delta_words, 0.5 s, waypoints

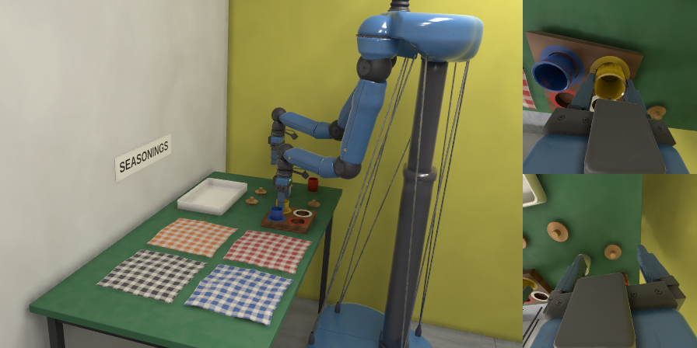R 104 675 2281, 0 100 0, 29 0 96, 94. L 122 752 1896, 0 100 0, 29 0 96, 53. Base. Camera 1614, 1 31 95, 100 -4 0

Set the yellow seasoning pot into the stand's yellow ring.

R right 0 L down 4 ccw 1 tipleft 1 open 19
